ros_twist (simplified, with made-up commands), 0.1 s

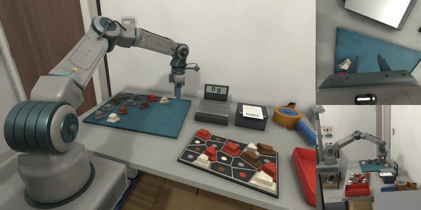R 673 -136 86, -1 0 -100, -91 -41 1, 53. Base. Camera -179 -363 455, 84 33 -43, 36 -93 -1

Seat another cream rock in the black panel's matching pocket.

twist: {linear: {x: 0.167, y: 0.214, z: -0.043}, angular: {x: -0.05, y: 0.04, z: 0.56}}
gripper: {position: 0.053}
cmd_vel: {linear: {x: 0.000, y: 0.000}, angular: {z: 0.00}}
